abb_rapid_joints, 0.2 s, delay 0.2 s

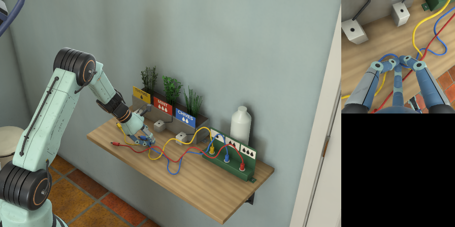R joints -39 43 100 -71 38 -134, 508 263 37, 51 -26 -82, -57 -82 -10, 0, tips 0 -5 147, 10 4 149, -6 4 148. Torso joints 292. Base. Camera -115 -1028 1290, 38 69 -62, 87 -49 0
MoveAbsJ [-39.1,43.3,100.4,-71.1,37.8,-134.0], vmax, fine, tool0;
g_MoveTo 0.0;
Set_thumb [0.0,-5.1,146.8];
Set_index [9.9,4.5,149.3];
Set_middle [-6.5,3.5,148.0];
Set_torso [292.2];
Set_base [0.0,0.0,0.0];

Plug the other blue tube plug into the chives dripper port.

MoveAbsJ [-39.5,45.1,98.0,-67.9,40.3,-133.1], vmax, fine, tool0;
Set_thumb [0.0,4.6,141.4];
Set_index [-8.8,-4.6,138.4];
Set_middle [8.5,-4.7,139.1];
Set_base [-0.1,-0.1,0.0];
